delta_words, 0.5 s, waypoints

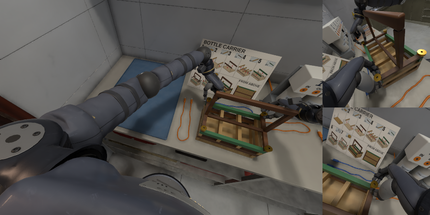R 503 507 316, -26 96 11, 38 0 92, 20, tips 14 29 125, 24 64 125, 6 63 125, -10 42 56, -22 41 51. L 252 507 409, -12 96 -25, -91 0 42, 20, tips 15 -29 124, 24 -62 125, 7 -64 125, -10 -41 57, -22 -42 51. Base. Head 25 55. Camera 642, 0 82 57, 100 0 0

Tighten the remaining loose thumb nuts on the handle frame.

R down 1 away 2 ccw 34 open 11t500494499i500505500m500506500r500498505l500499503 L left 2 ccw 31 open 10t501504500i500494500m500495500r500502502l500501502 E501499
